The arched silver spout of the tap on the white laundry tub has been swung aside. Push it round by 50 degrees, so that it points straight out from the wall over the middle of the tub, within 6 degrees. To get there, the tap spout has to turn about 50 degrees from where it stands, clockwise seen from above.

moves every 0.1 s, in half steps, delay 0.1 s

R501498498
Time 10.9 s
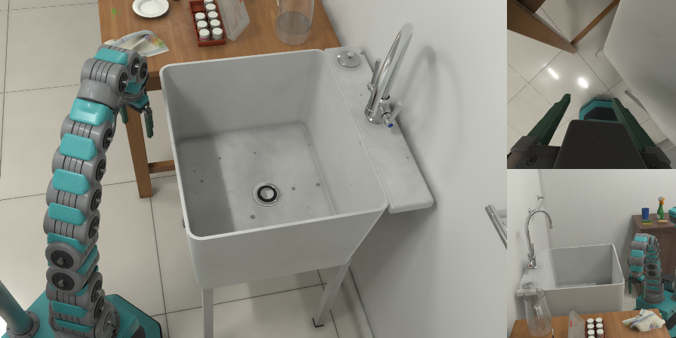C555 R437809495500600500584500446080e423744437

R501494498
R500482497e500484500
R500466497e498466499
R501452498e499456502
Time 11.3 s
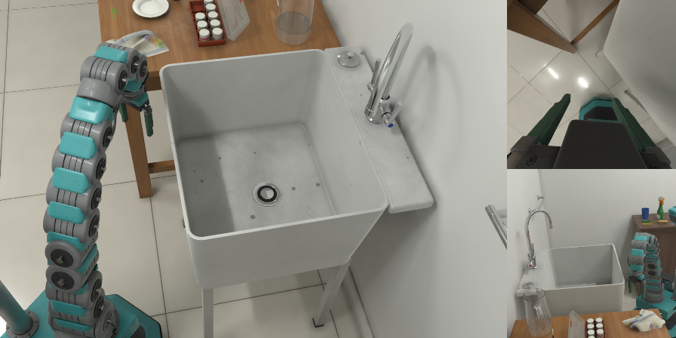C555 R437805495500600500584500446080e423740437

R501444498e500456503
R500448497e500458503
R500456497e500460500
R500460497e500460500
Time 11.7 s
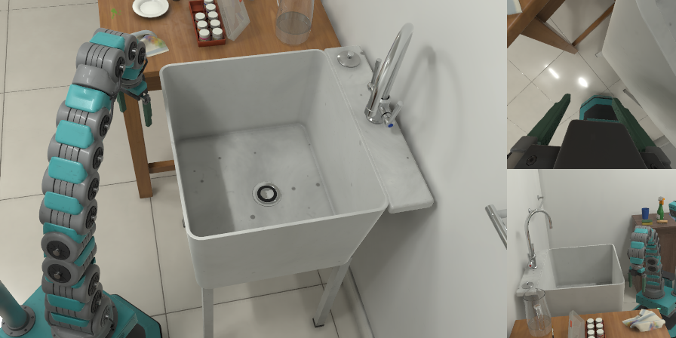C555 R437794495500600500584500446080e423731438

R501460498e499460502
R501458498e499460502
R501460498e500460500
R500470497e500460497
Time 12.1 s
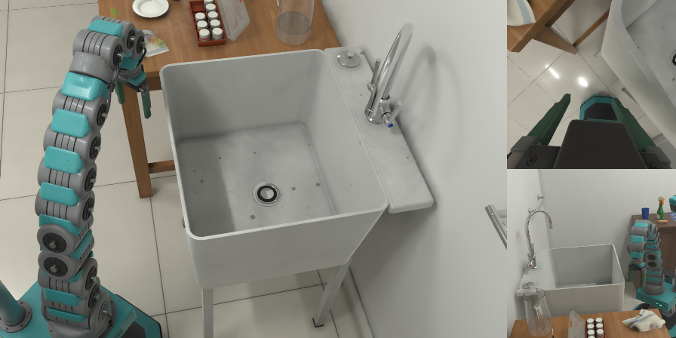C555 R437786495500600500584500446080e423722438

R500484497
hold
hold
hold
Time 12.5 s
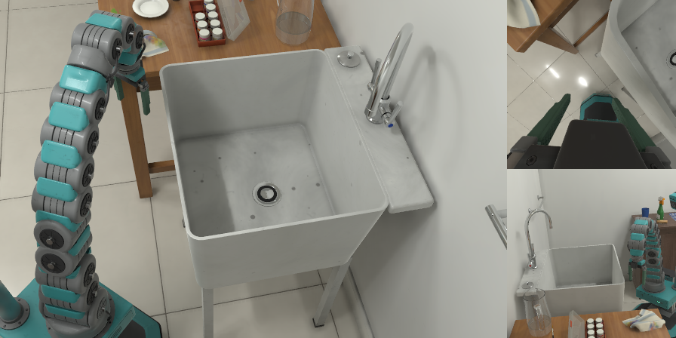C555 R437784495500600500584500446080e423719437

hold
R497490497501500498460
R491478495504502495460
R485460493509504492460
R483442489513504487500
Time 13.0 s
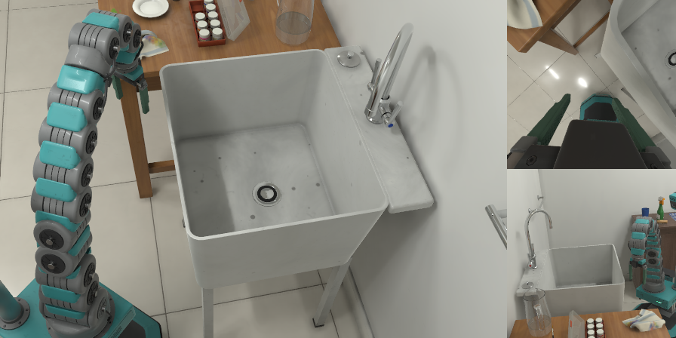C555 R436781495503600502584499445080e419717434

R485424483517506483500
R492408475521508478460
R511400465523508475460
R530404460521510474460
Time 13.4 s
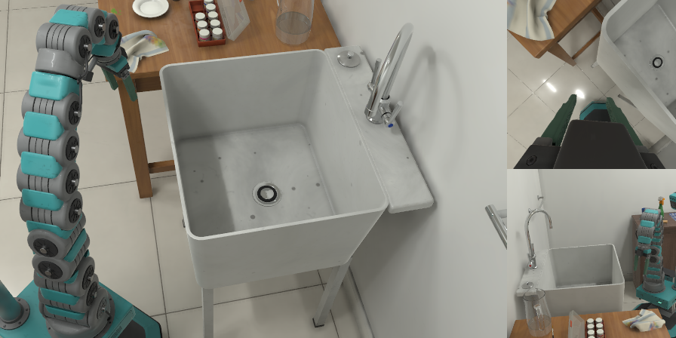C555 R433763491517597515580495441048e409710421

R548412457521510474460
R562418452523508475466
R570428449522508476500
R577436450519508477500
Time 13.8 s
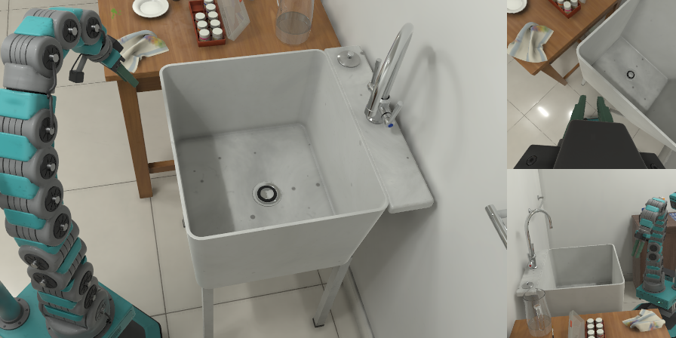C555 R445745481536588529575491434012e404706405

R585444450518508478500
R589450451518508478500
R591454448518508478500
R595460451516508480500
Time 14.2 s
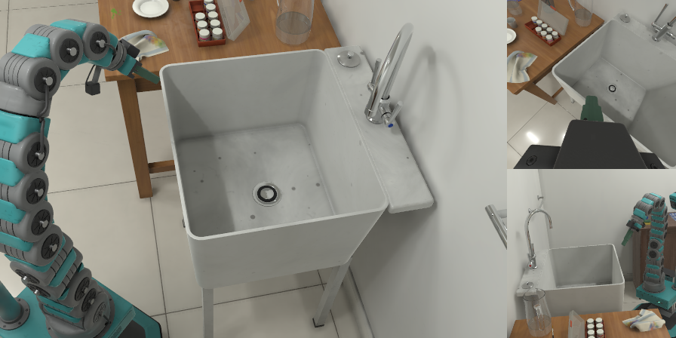C555 R463732470552576539569489429000e405705392

R595462451515506481500
R595464451515506481500
R598470453516506480500
R600474453516508480500
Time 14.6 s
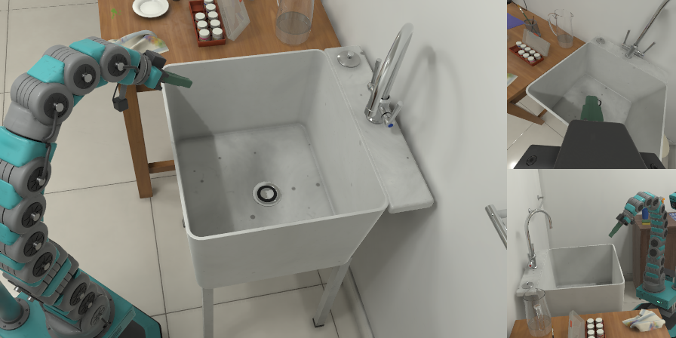C555 R484724460563564544564489424000e410706382

R599472452515508481500
R599476452515506481500
R600478453515506481500
R602480454517506483500
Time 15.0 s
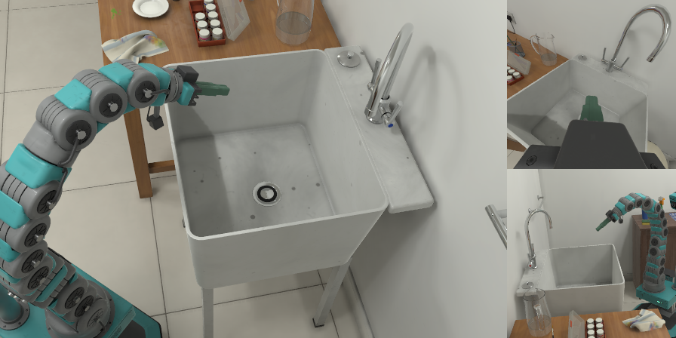C555 R505718450573549548559490420000e417708374

R601482456517506483500
R601484456515508481500
R601486456516508480500
R602488457516506480500
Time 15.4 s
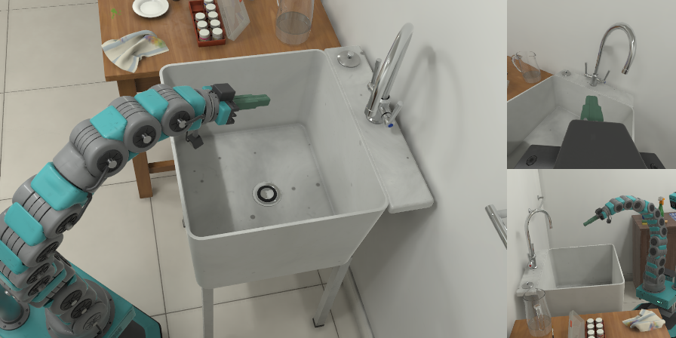C555 R527713440581533548554492416000e427711369

R602486454516506480500
R600488453519508480500
R596490455519508480500
R591492458518508478500
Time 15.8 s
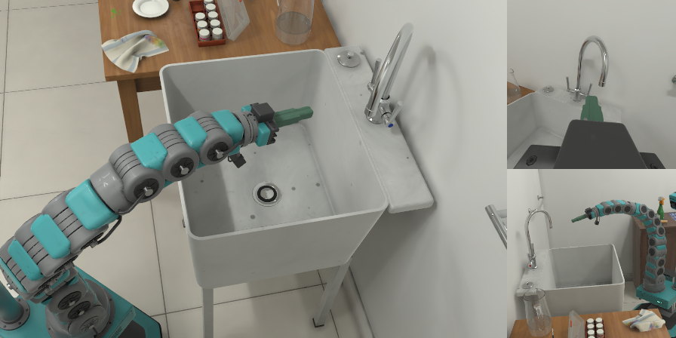C555 R549710430587515548549496413000e440717365

R579494464515506481500
R561494472514506486500
R541496482512504489500
R524502489506502492500
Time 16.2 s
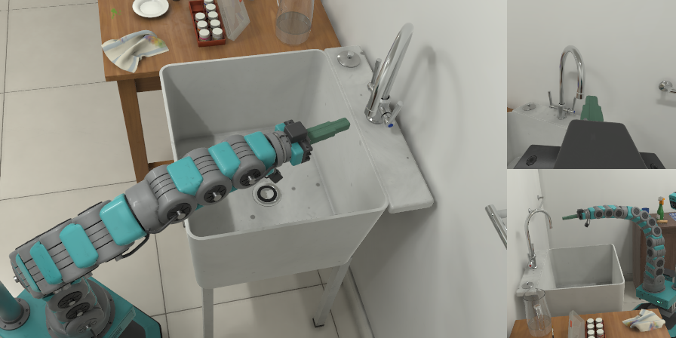C555 R564709422589500545545500411000e449721363

R512500494
R504502501501502498500
hold
hold
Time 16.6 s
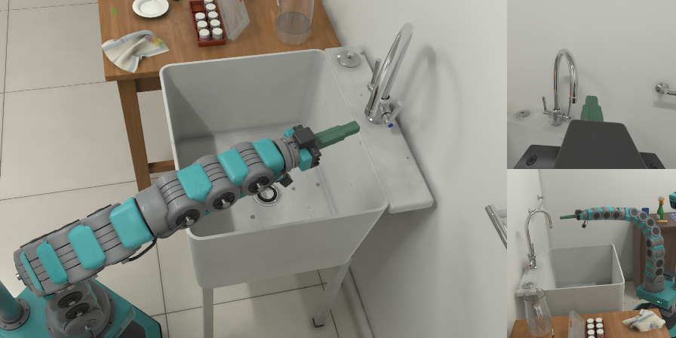C555 R566709422590496544544500410000e450722364

R500500500
hold
R503500503
R509500505
R521500509500502500500
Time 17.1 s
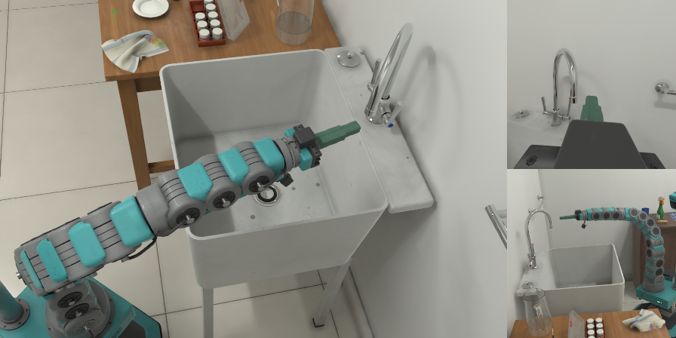C555 R568709422590497544544501410000e451722364

R537500515
R549504522498504499500
R557510528498506499500
R556516536500506500500
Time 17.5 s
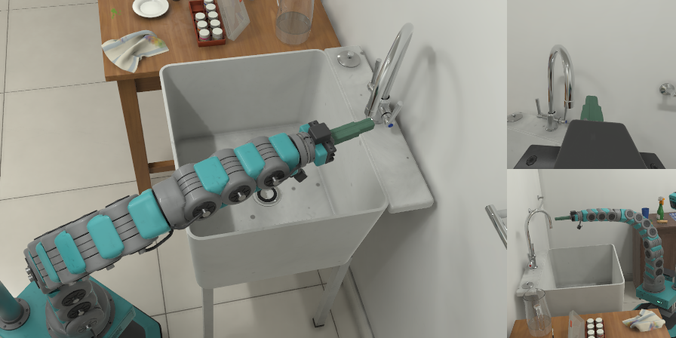C555 R578711427591497542542500409000e460723372

R547512534501506498500
R530512532501506498500
R512508533
R493502528
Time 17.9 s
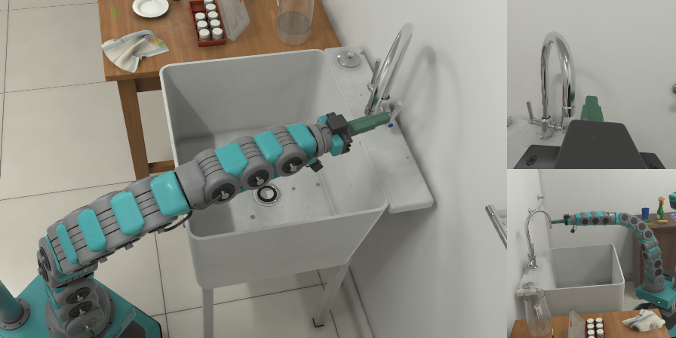C555 R585713434592497538538500408000e465724383

R481500523
R470498524498498499500
R459496531500496500500
R453496542499494502500
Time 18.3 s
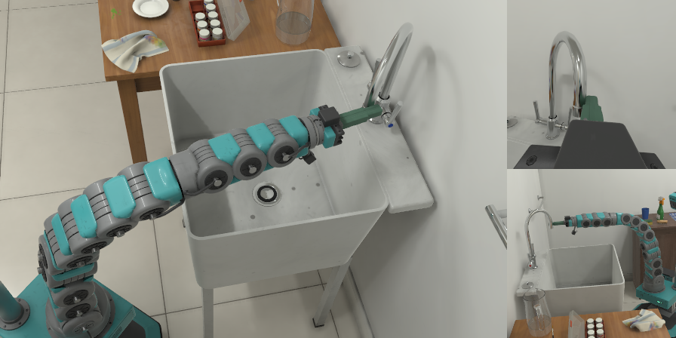C555 R580714440592496539539500408000e459721388

R451498548499492502500
R455498549499492502500
R458498551499492502500
R463498555500492503500
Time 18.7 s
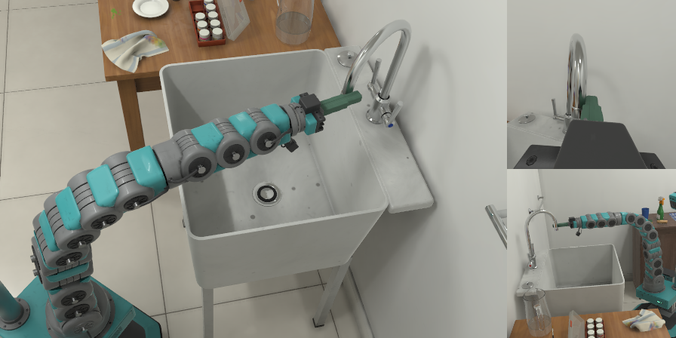C555 R570714450590498544544499410000e452719392

R466500555500492503500
R470500556499492502500
R476498555499492502500
R481498549
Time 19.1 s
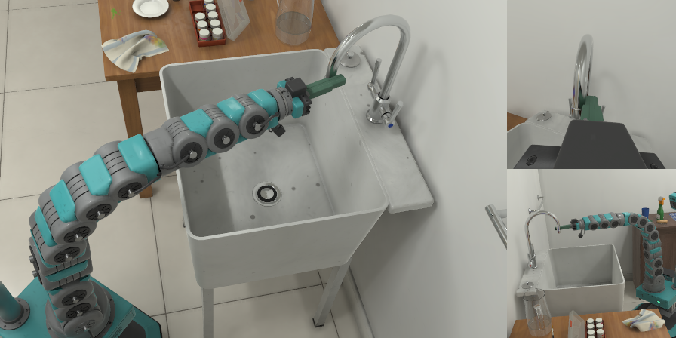C555 R563714462587499549549500413000e450719397

R486498540500496500500
R491498526500496500500
R495498516
R496498507500498500500
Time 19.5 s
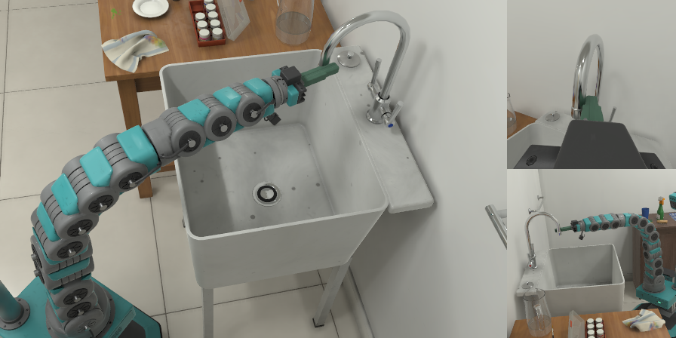C555 R561714469586500551551500414000e449719401

R497498503
hold
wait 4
R498496496
hold
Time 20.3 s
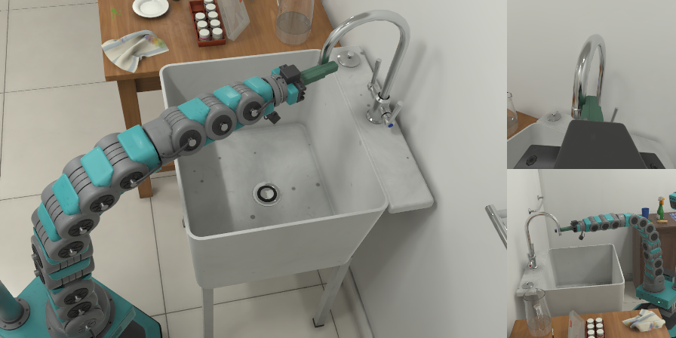C555 R561714470586500551551500414000e449719401

hold
hold
R499500492
R497500482
R491498467500502500500
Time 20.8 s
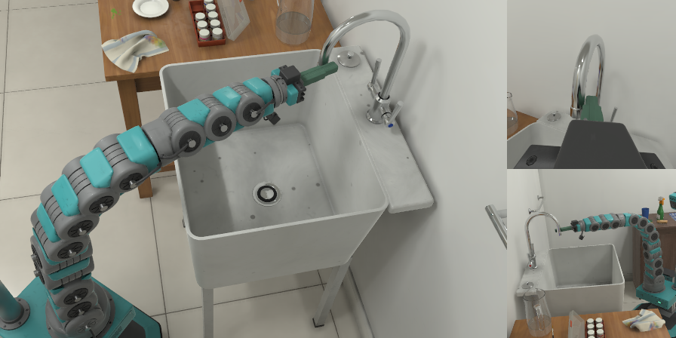C555 R561714468586500551551500414000e449719399

R481498454499502502540
R467498442497504503540
R455498435497504503540
R449500435497504503540
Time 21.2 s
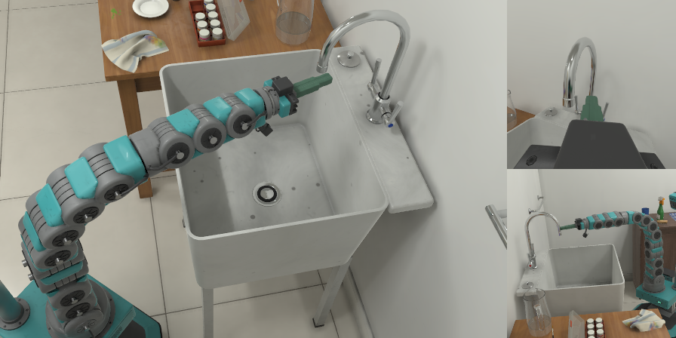C555 R554714456587501549549500413000e440717391

R447498439499504504540
R451500450499504504540
R461500463497502503540
R473498476499502502540
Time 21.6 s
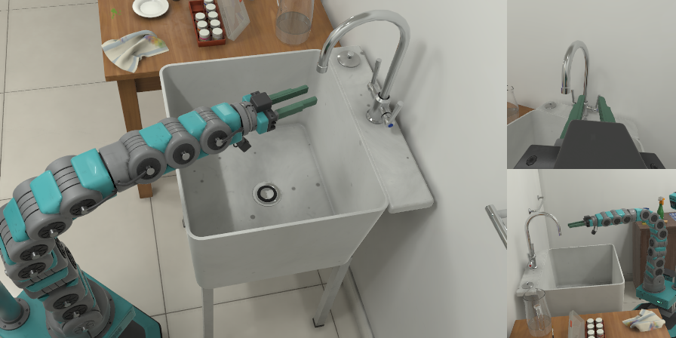C555 R543713445588502547547500412034e429715382

R486502486499502502540
R494502492499500502536
hold
hold
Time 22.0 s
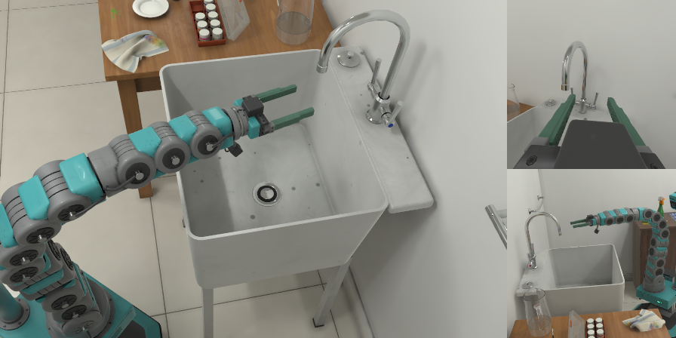C555 R541714443589503546546500411070e426715380

hold
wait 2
R502500501
hold
hold
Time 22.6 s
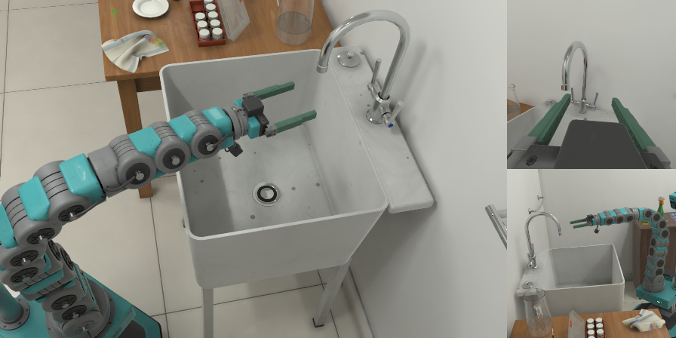C555 R541714443589503546546500411079e426715381

hold
hold
hold
hold
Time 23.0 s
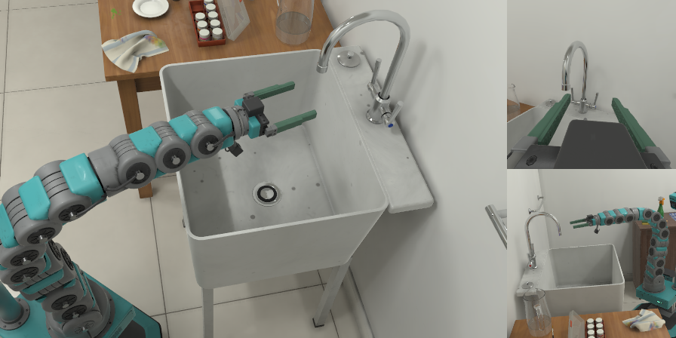C555 R541714443589503546546500411079e426715381

hold
hold
hold
hold
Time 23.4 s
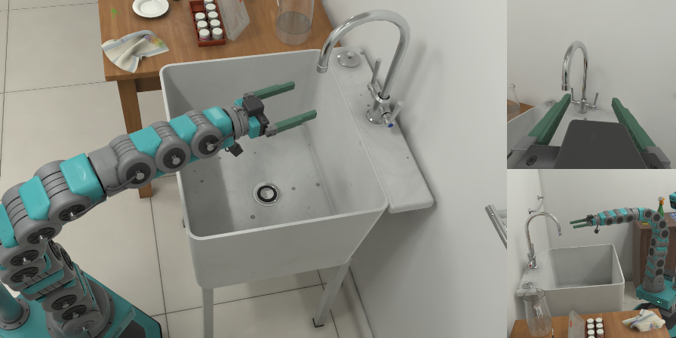C555 R541714443589503546546500411079e426715381

done
